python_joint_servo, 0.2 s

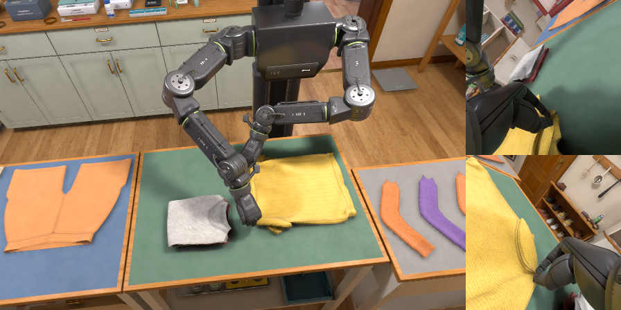R joints 92 44 -116 84 74 -30 31, 629 -214 821, 3 1 -100, 93 38 3, 0, tips 12 26 105, 15 38 104, 5 38 53, -8 36 47, -18 35 43. L joints 77 -5 -101 95 38 -66 73, 405 -208 823, 3 -2 -100, -76 64 -4, 0, tips 12 -29 105, 14 -41 105, 5 -38 53, -9 -36 47, -18 -35 43. Torso joints 659. Base. Camera 1080 -286 1695, -64 3 -77, 9 99 -4
right.servo_j([1.606, 0.769, -2.023, 1.459, 1.286, -0.521, 0.538])
right.gripper.move(0.000)
right.move_thumb(0.012, 0.026, 0.105)
right.move_index(0.015, 0.038, 0.104)
right.move_middle(0.005, 0.038, 0.053)
right.move_ring(-0.008, 0.036, 0.047)
right.move_little(-0.018, 0.035, 0.043)
left.servo_j([1.343, -0.081, -1.758, 1.664, 0.669, -1.157, 1.272])
left.gripper.move(0.000)
left.move_thumb(0.012, -0.029, 0.105)
left.move_index(0.014, -0.041, 0.105)
left.move_middle(0.005, -0.038, 0.053)
left.move_ring(-0.009, -0.036, 0.047)
left.move_little(-0.018, -0.035, 0.043)
torso.move(0.659)
base.move(0.000, 0.000, 0.000)

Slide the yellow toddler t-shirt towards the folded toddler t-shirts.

right.servo_j([1.602, 0.769, -2.024, 1.456, 1.285, -0.518, 0.536])
right.move_thumb(0.014, 0.046, 0.098)
right.move_index(0.018, 0.021, 0.095)
right.move_ring(-0.008, 0.036, 0.046)
right.move_little(-0.018, 0.034, 0.044)
left.servo_j([1.329, -0.086, -1.753, 1.657, 0.658, -1.166, 1.272])
left.move_thumb(0.015, -0.051, 0.097)
left.move_index(0.019, -0.022, 0.095)
left.move_middle(0.005, -0.038, 0.052)
left.move_ring(-0.009, -0.036, 0.046)
torso.move(0.658)
